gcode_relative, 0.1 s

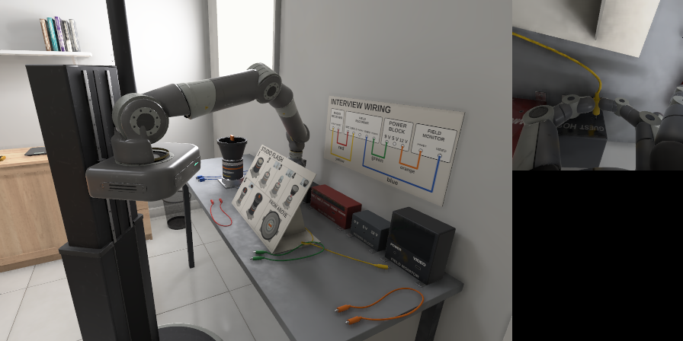R 443 569 38, -6 2 -100, -66 75 6, 4, tips 0 -16 157, 30 126 156, 0 11 159, -30 113 167. Base. Camera 463 -691 579, -14 93 -33, 99 15 1

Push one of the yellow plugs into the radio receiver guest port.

G91 G1 X-0.7 Y-0.6 Z-0.1 A-0.1 B0.6 C-1.1 S0.0
